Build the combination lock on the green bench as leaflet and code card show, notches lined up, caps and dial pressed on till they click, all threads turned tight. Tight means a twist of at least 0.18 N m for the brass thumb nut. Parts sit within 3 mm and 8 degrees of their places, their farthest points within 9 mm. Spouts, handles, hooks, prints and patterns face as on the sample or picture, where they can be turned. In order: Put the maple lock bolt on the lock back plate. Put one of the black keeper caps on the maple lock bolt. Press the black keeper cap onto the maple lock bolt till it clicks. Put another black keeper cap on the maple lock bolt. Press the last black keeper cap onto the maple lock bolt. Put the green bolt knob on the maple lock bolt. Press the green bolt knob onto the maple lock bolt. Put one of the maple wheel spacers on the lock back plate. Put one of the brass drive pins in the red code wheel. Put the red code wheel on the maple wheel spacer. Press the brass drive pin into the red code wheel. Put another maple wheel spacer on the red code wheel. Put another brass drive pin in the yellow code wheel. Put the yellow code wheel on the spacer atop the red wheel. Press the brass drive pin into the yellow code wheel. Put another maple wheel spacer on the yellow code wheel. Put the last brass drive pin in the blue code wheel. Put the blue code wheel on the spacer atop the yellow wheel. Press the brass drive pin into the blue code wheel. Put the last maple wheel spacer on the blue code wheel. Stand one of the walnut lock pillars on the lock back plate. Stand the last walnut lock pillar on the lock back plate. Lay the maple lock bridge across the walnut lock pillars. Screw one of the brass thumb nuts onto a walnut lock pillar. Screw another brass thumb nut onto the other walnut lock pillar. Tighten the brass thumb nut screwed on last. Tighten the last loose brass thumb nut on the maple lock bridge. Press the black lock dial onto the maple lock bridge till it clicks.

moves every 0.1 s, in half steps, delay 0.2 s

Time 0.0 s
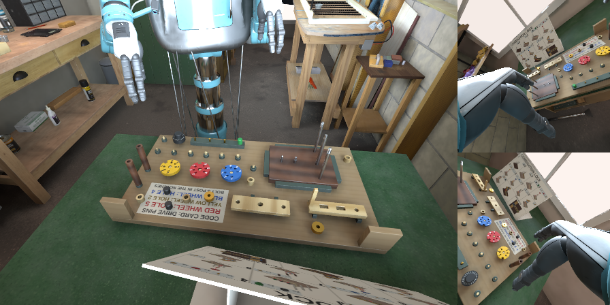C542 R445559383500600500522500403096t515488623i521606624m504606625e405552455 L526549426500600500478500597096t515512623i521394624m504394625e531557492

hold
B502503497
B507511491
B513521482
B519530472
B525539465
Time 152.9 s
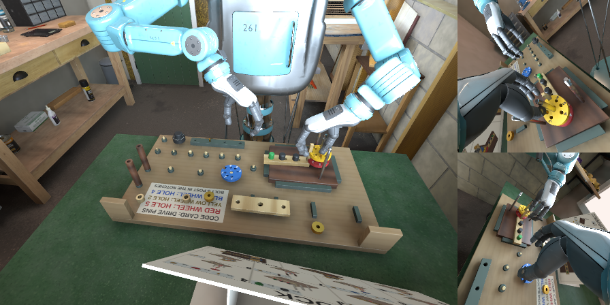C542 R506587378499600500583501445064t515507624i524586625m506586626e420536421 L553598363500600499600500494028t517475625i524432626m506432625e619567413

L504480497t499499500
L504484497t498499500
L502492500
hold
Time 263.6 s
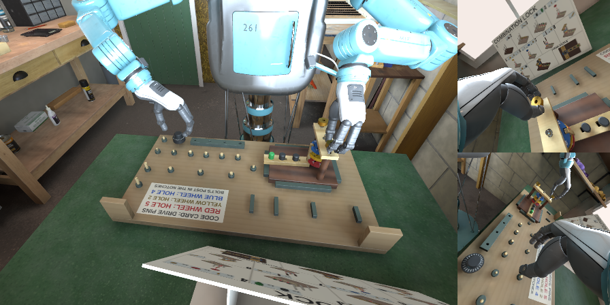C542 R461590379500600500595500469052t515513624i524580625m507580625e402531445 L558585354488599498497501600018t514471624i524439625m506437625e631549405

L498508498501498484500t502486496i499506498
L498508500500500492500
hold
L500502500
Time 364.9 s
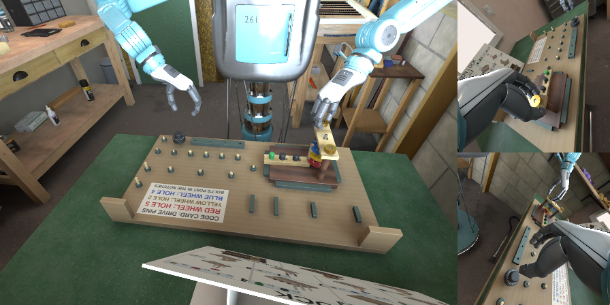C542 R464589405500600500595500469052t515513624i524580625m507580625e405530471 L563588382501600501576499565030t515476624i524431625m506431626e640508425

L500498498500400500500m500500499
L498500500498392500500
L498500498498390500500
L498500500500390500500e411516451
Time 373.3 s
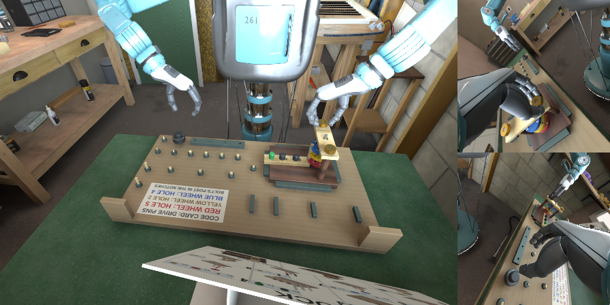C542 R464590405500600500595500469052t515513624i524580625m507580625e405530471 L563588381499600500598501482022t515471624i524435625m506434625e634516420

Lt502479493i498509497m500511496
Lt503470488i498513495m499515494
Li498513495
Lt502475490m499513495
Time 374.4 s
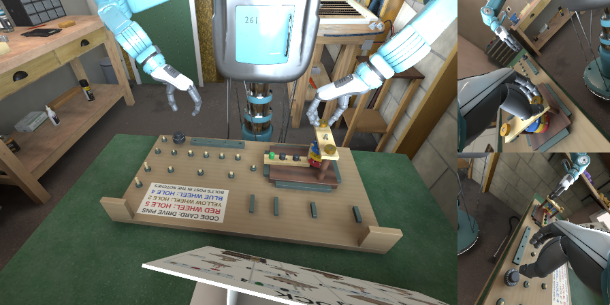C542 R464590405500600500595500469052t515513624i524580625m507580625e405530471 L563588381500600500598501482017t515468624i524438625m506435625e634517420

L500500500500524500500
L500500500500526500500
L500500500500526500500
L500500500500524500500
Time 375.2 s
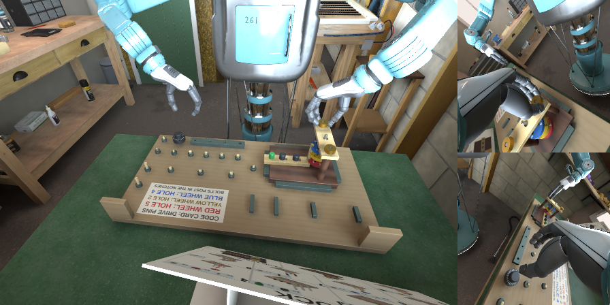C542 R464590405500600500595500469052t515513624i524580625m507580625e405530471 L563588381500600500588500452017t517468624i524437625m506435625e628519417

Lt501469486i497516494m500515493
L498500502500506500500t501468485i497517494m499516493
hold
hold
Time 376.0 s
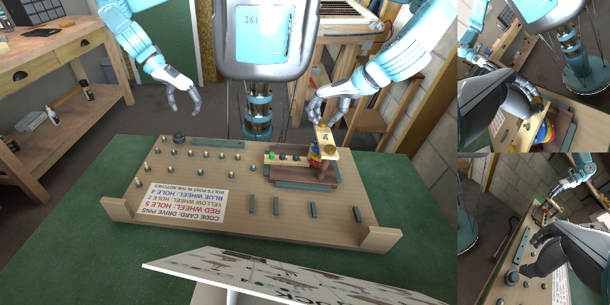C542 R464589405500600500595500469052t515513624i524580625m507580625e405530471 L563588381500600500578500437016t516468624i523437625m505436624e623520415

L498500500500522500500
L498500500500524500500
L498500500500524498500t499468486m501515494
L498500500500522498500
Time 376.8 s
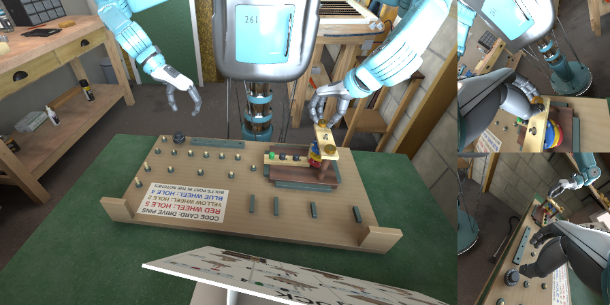C542 R464590405500600500595500469052t515513624i524580625m507580625e405530471 L563588381500600500554500416016t517468624i523438625m506436625e614521411

hold
hold
L500500502500510500500
L500500502500518500500
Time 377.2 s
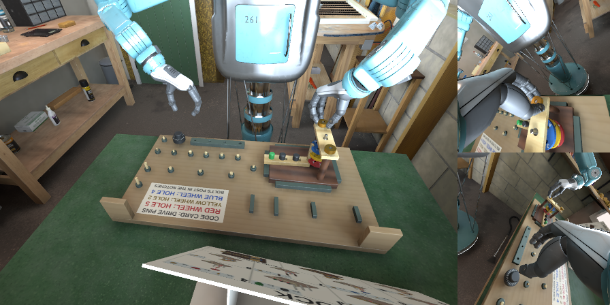C542 R464590405500600500595500469052t515513624i524580625m507580625e405530471 L563588381500600500551500414016t517468624i523438625m507436625e613521411

L498500502500522500500
L500500502500524500500t497467485i498516494m499514494e476494491
L500500502500524500500
L498500502500524498500
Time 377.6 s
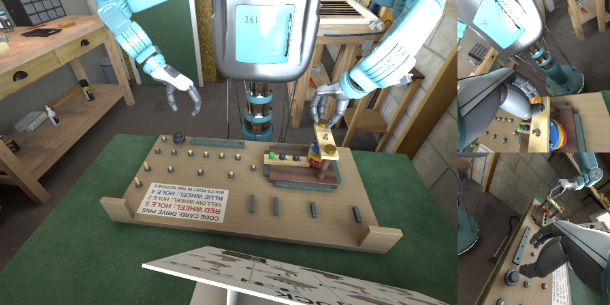C542 R464590405500600500595500469052t515513624i524580625m507580625e405530471 L563588381500600500540500408016t517468624i523438625m506437625e610521410

L498500502500522500500
L498500502500522500500
Lt495467485
hold
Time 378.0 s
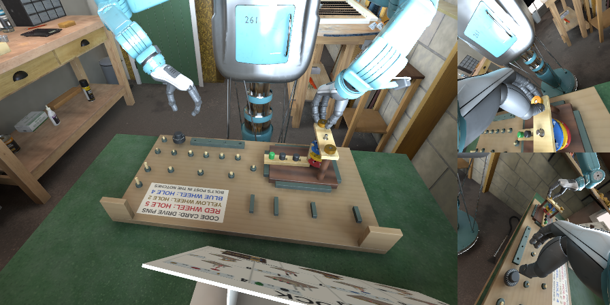C542 R464590405500600500595500469052t515513624i524580625m507580625e405530471 L563588381500600500527500404016t517468624i523438625m506437625e606520409

L500500502500504500500
hold
hold
L498500502500512500500
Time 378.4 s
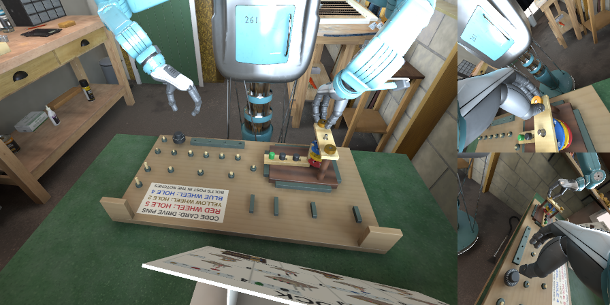C542 R464590405500600500595500469052t515513624i524580625m507580625e405530471 L563588381500600500521500402016t517468624i523438625m506437625e605521409

L498500502500522500500
L498500502500526500500t494468485
L498500502502526500500
L498500502500526500500
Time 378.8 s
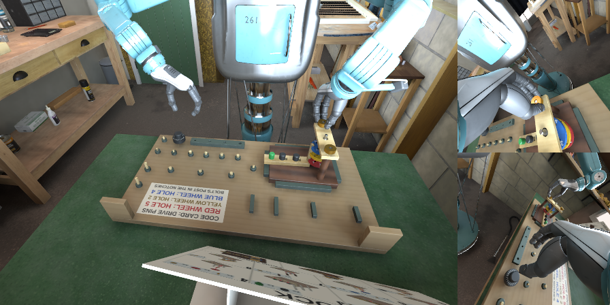C542 R464590405500600500595500469052t515513624i524580625m507580625e405530471 L563588381500600500514500401016t517468624i523438625m506437625e603521409

L498500502500524500500
L498500502500518500500
Lt492467484
hold
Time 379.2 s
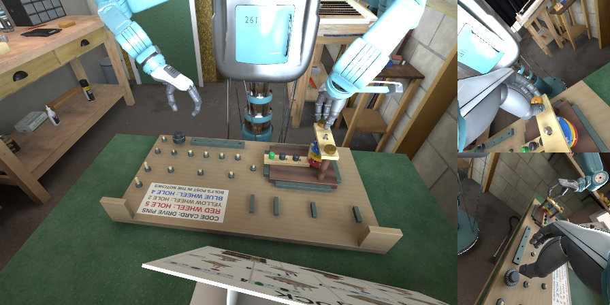C542 R464590405500600500595500469052t515513624i524580625m507580625e405530471 L563588381500600500496500400016t518468624i523438625m505437625e600521408

hold
L498500502500512500500
L500500500500524500500
L500500500500528500500t491467484e481492498
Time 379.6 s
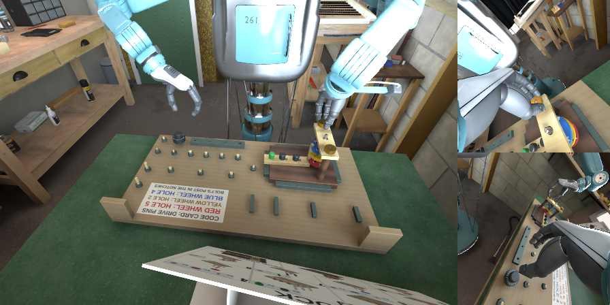C542 R464590405500600500595500469052t515513624i524580625m507580625e405530471 L563588381500600500494500400016t518468624i523438625m505437625e599521408

L498500502500526500500
L498500502500518500500
Lt490468484i499516494
hold
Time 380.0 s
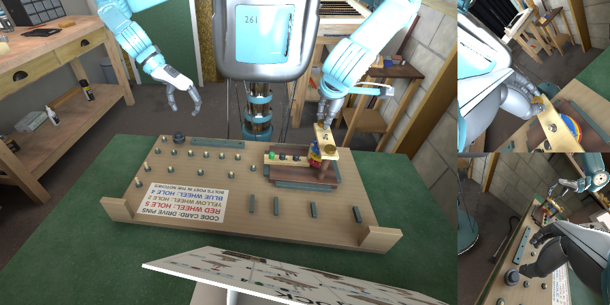C542 R464590405500600500595500469052t515513624i524580625m507580625e405530471 L563588381500600500478500402016t518468624i523437625m505437625e596520408

hold
Lt490469485i497511496
L496500503500506500500
L498500502500512500500
L498500502500518500500t490469485i498511496m501516493
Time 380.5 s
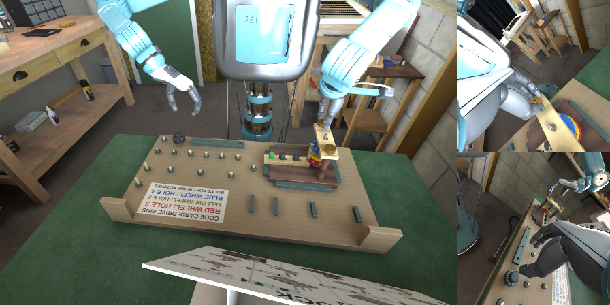C542 R464590405500600500595500469052t515513624i524580625m507580625e405530471 L563588381500600500476500403014t517467624i525441624m505436625e596520408

L496498503500522500500
L496498503500520500500
hold
hold
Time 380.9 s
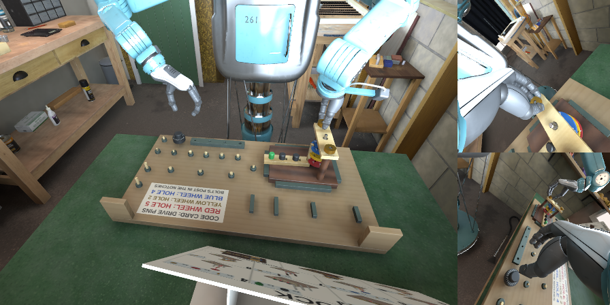C542 R464590405500600500595500469052t515513624i524580625m507580625e405530471 L563588380500600500466500406014t517467624i524441624m505435625e595520408

Rt500503500i500498500m500498500 Lt495473488i498508497m500514494
Rt500506500i500495500m500495500 Lt495489496i499503499m500506498
Rt500506500m500495500 Lt499500500i500499500m500499500
Rt500505500i500495500m500495500 Lt499501500i500499500
Rt500501500i500500501m500499500 Lt498501500i500499500m500498500
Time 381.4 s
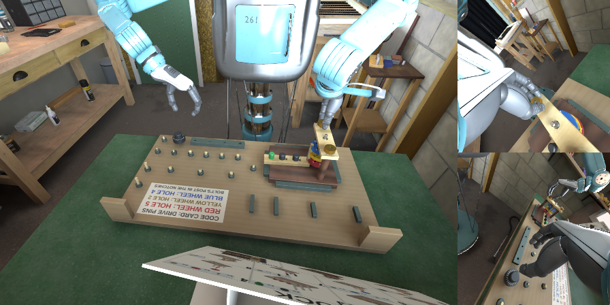C542 R464590405500600500595500469048t515515624i524578625m507578625e405530471 L563588380500600500463500407015t519467624i525440624m505435625e594520408

Rt501510499i499495500m500495499 L498500500t498501500i500498500m500497500
Rt500502500i500498500m500498500 Lt497504500i500495500m500495500
Rt500510498i500494499m500494499 Lt496510500i500489500m501492500
Rt499497500i501500500m500500501 Lt495510500i499490501m501495500
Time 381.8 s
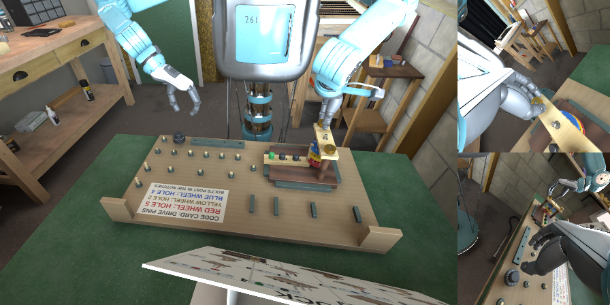C542 R464590405500600500595500469039t515520624i524575626m506574625e405530471 L563588381500600500461500408020t519470624i525439625m505433625e594519408

Rm500501500 Lt497507500i499494501m501498500
Ri500502500 Lt499501500
R496504499500504500500 Lm500501500
R489512496500510500500
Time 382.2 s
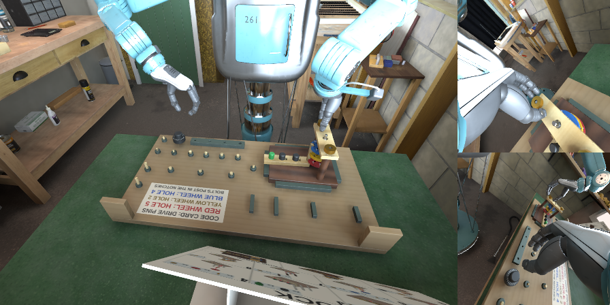C542 R464590405500600500595500469031t515525624i524571625m506571625e405530471 L562588381500600500461500408037t515479624i524429625m506427625e594520408

R482524493500516500500 L500488500
R478536492500520500500 L502472500
R476544491500522500500 L505466497500492500500
R476548491500524500500 L511470492500482500500
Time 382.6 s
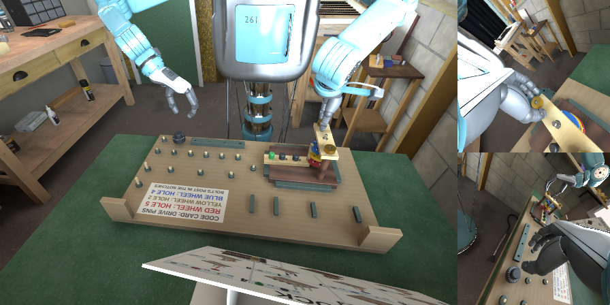C542 R462591405500600500593500464036t515521624i524572625m507572625e404531472 L563588381500600500461500408036t515479624i524428625m506427625e594519408

R478544492500520500500 L514478487500474500500
R485536495500514500500 L518484486500468500500
R491524496500508502500 L520490486500464500500e516492501
R498514498 L521492484500462500500
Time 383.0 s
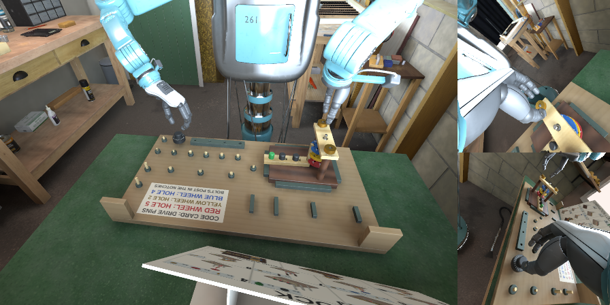C542 R457602403501600500586500448036t515521624i524572625m506572625e404533474 L564581379500600500472500404036t515479624i524428625m506428625e597516408

L523494481500462500500
L523496483500462500500
L521496484500462500500
L521496484500462500500
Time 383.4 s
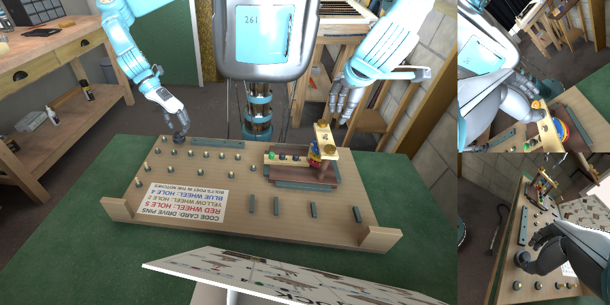C542 R456605402500600500584500445036t515521624i524572625m506572625e405535474 L569579376500600500499500400036t515479624i524428625m506428625e601516408

L519496484500462500500
L521498484500462500500
L521498484500462500500
L523498481500462500500
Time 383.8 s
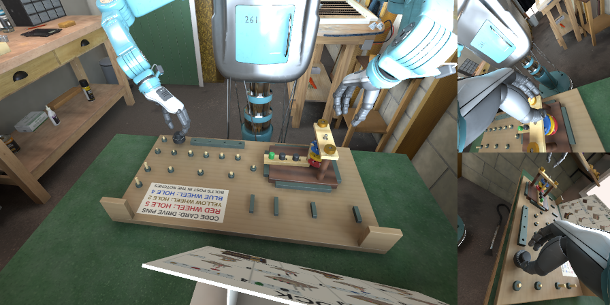C542 R456605402500600500584500445036t515521624i524572625m506572625e405535474 L573578372500600500527500404036t515479624i524428625m506428625e605517409

L521500482500464500500
L521500484500462500500e523494504
L521500484500462500500
L523498483500462500500
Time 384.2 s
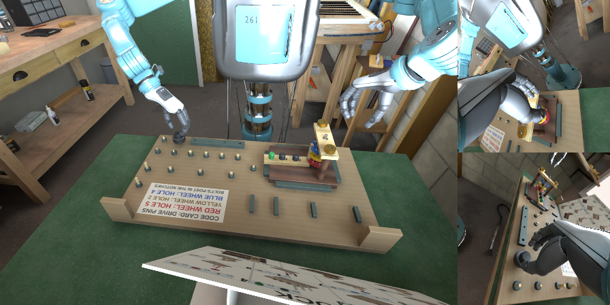C542 R456605402500600500584500445036t515521624i524572625m506572625e405535474 L578578368500600500553500415036t515479624i524428625m506428625e610518410

L521500484500462500500
L521500484500462500500
L521500484498462500500
L521502484498462500500
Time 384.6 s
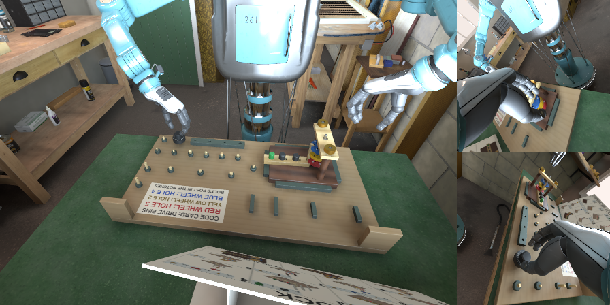C542 R456605402500600500584500445036t515521624i524572625m506572625e405535474 L583577365500600501575500434036t515479624i524428625m506428625e616517411

L521502484500462500500
L521502484500464500500
L521502484500464500500
L521502484500462500500
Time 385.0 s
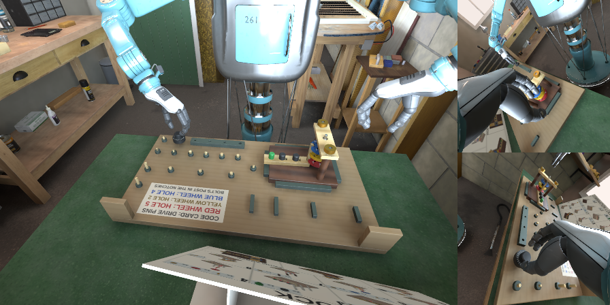C542 R456605402500600500584500445036t515521624i524572625m506572625e405535474 L587578361500600500590500457036t515479624i524428625m506428625e623518414

L521502484500462500500e527490513
L521502484500464500500e525490515
L518502486500470500500
L514504487498474500500
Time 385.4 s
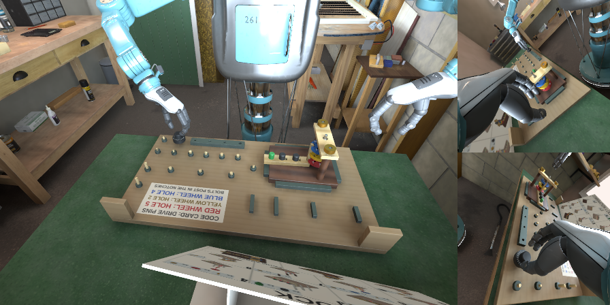C542 R456605402500600500584500445036t515521624i524572625m506572625e405535474 L591578358500600501598500480036t515479624i524428625m506428625e629517417

L510504490498480500500
L507504495500486500500
L504502497
L502502500500498500500
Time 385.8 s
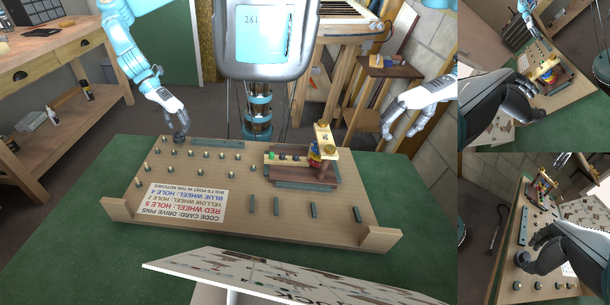C542 R456605402500600500584500445036t515521624i524572625m506572625e405535474 L594579355500600500600500502036t515479624i524428625m506428625e633517420

L500500500
hold
hold
R500508498
R500518498
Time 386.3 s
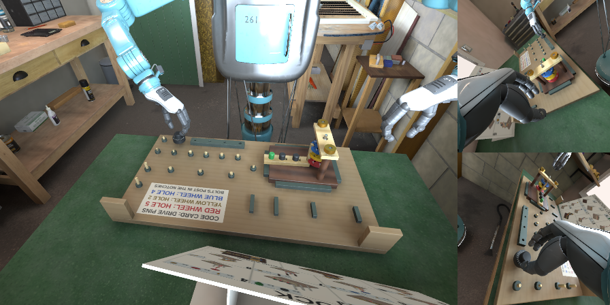C542 R456605402500600500584500445036t515521624i524572625m506572625e405535474 L595579355500600500600500507036t515479624i524428625m506428625e633517420

R500522498500502498500
R500520500
R500512500498500500500
hold
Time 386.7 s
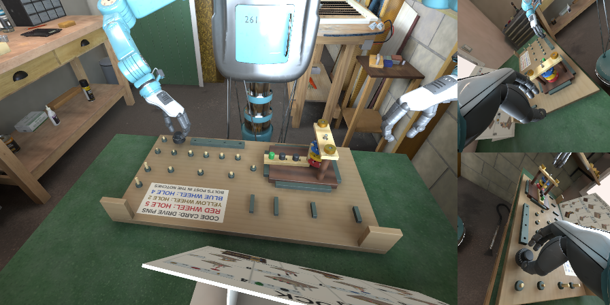C542 R456608402500600500583500445036t515521624i524572625m506572625e405536474 L595579355500600500600500506036t515479624i524428625m506428625e633517420

hold
Rt500502500i500499500m500499500
Rt500507500i500494500m500493500
Rt500511500i500489500m500489500
Rt501506499i500498500m500498499
Rt500499500i500499500m500499500
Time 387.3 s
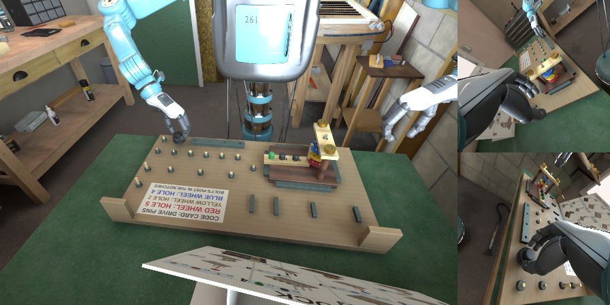C542 R456610402500600499583500445033t515523624i524571625m506571625e405537474 L595579355500600500600500506036t515479624i524428625m506428625e633517420

Rt500498500i500496500
Rt501508498i499494499m500495499
Rt502521494i498490497m499490496
Rt503532488i498486495m499485494
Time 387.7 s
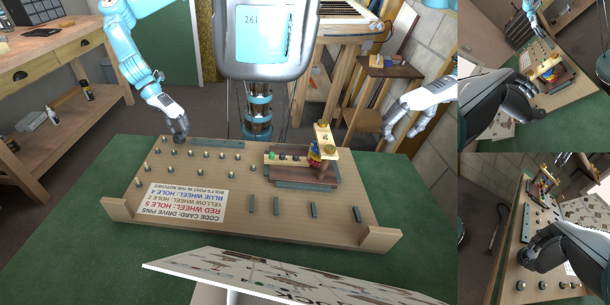C542 R456610402500600499583500445024t515527624i524566625m507566625e405537474 L595579355500600500600500506036t515479624i524428625m506428625e633517420

R500492500t503529489i498486495
R502482500i498485495m500485494
R505476497
R513474495
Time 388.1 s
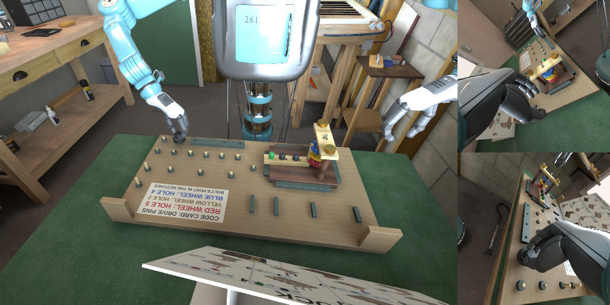C542 R456609402500600500583500445017t516531624i524563625m506564625e405537474 L595579355500600500600500506036t515479624i524428625m506428625e633517420

R529470490500502500500t502527489i498489496
R548468484500504500500t502525490i498490496m499486494
R567464478500506500500t501524491i498491497m499487495
R582462473500506500500t501523492e524496448
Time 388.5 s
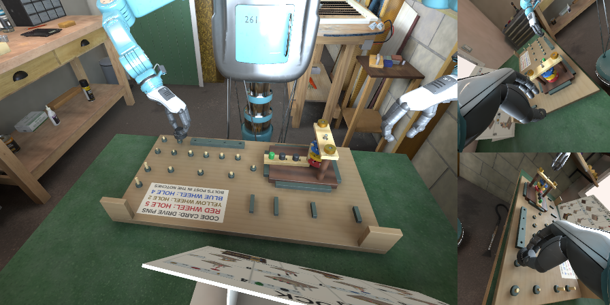C542 R458605401500600499583500445016t516531624i524561624m507564625e405535473 L595579355500600500600500506036t515479624i524428625m506428625e633517420

R594462469500506500500t501522492e533496438
R600464468500506500500t501521492i498492497m499488495
R602466468500508498500t501520493
R602466468500508498500
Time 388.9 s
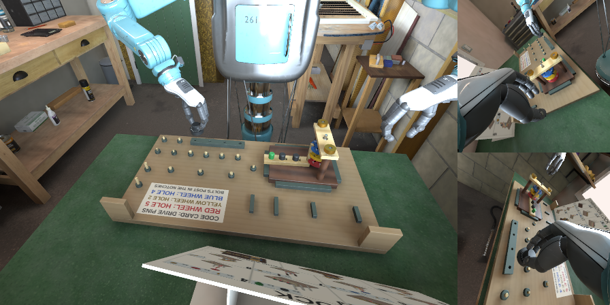C542 R475596395500600500581500441017t516531624i524561625m507564625e410534463 L595579355500600500600500506036t515479624i524428625m506428625e633517420

R602468468500508500500
R601468466500508500500t501521492i499491497
R602470468500506500500e573494437
R602472468500506500500t501522492m499487494e580488439
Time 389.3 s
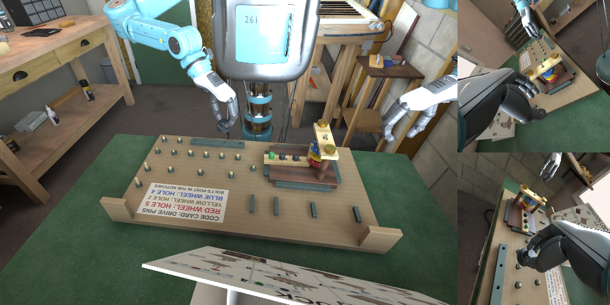C542 R497589388500600500577500436017t516531624i523561625m506564625e422536448 L595579355500600500600500506036t515479624i524428625m506428625e633517420

R602474468498508500500t500521492
R604474467498508498500t500516495i498494498m500489496
R604476467500508498500t500519493i498493497m500488495
R604478467500508500500t500522492i498491497m500487495
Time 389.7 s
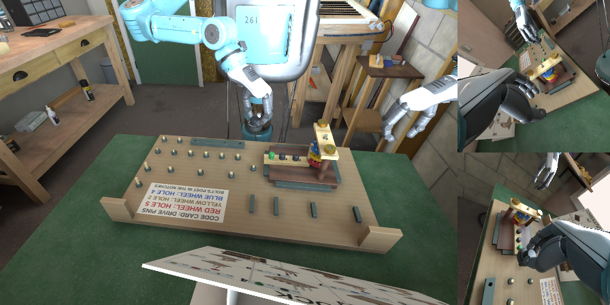C542 R519583381500600500574500432016t516531624i524561624m506564625e439534435 L595579355500600500600500506036t515479624i524428625m506428625e633517420

R602480468498506500500t501524491m500486494
R600482468498506500500t501525491i498490497e606478479
R590488472498506498500e599468484
R578494474498506498500t501524491e590468492
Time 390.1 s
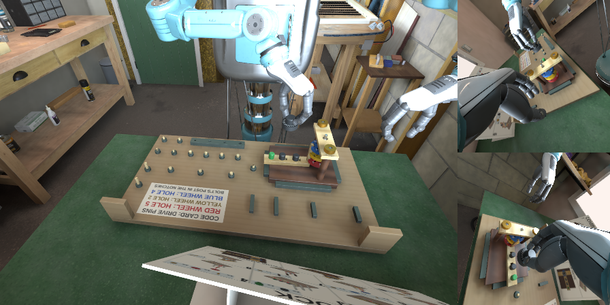C542 R541578374500600500570500429016t515531624i523561624m506564625e461532428 L595579355500600500600500506036t515479624i524428625m506428625e633517420

R559502480t501523491i499491497m499486494
R540510486500504500500t501522492
R521512492t500520493i499492498m499487495
R507510496t499513496i499496499m499490496
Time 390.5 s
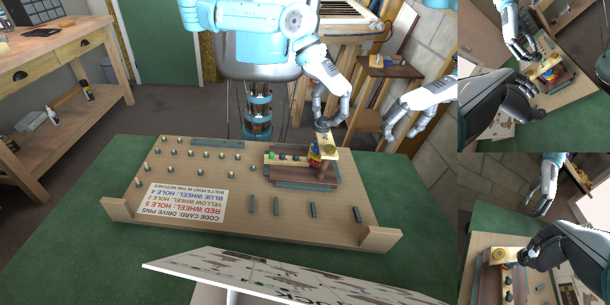C542 R557577369500600500567500426016t515531624i523561625m507564625e480527426 L595579355500600500600500506036t515479624i524428625m506428625e633517420

Rm499491496
R498504500
Rt500513496i499497499
hold
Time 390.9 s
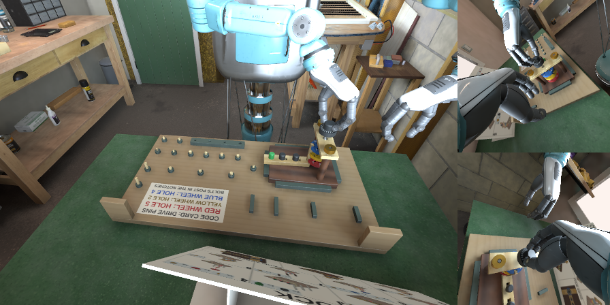C542 R561579368500600500566500425017t515531624i524561625m506565625e485527427 L595579355500600500600500506036t515479624i524428625m506428625e633517420

Rt500514495i499496498m500490496
Rt500515495i499495498
Rt500517494i499494498m500489495
R502502502494500501500t501519494i499493498m500488495
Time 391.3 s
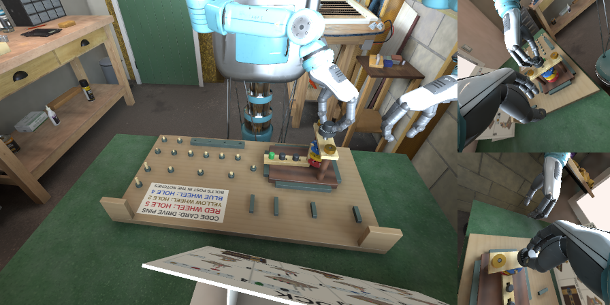C542 R560579368500600500566500425017t514531624i523562625m506565625e484528427 L595579355500600500600500506036t515479624i524428625m506428625e633517420

R505502505491500504500
R503502505493500504500
R503502504
R500506500
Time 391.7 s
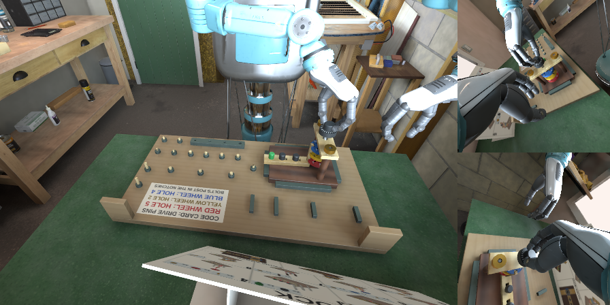C542 R561579368499600497566498425017t514531624i524561624m506564625e484528427 L595579355500600500600500506036t515479624i524428625m506428625e633517420

R500512500
R500516500500500502500
R500518500
R500514500
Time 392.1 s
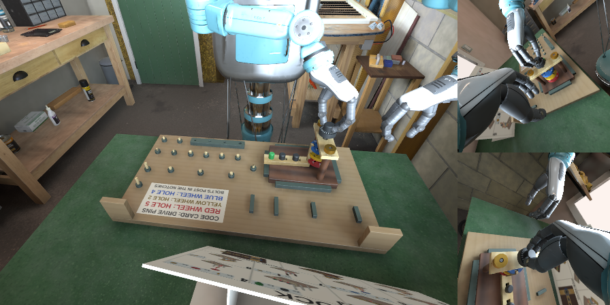C542 R561580368498600495566498425017t514531624i524561624m506565625e484528427 L595579355500600500600500506036t515479624i524428625m506428625e633517420

hold
hold
hold
R500504500
